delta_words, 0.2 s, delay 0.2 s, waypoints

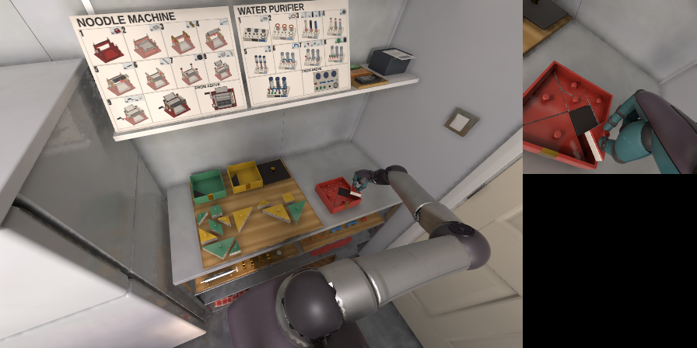R 459 771 616, 0 100 0, -22 0 98, 2, tips 15 34 124, 16 57 126, 7 44 68, -10 41 61, -22 40 55. Base. Camera 1697, 0 74 68, 100 0 0

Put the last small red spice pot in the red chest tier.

R down 6 tipnear 1 cw 2 tipright 1 close 2t501505499i500495499m500500500r500500500l500500500 B500500500
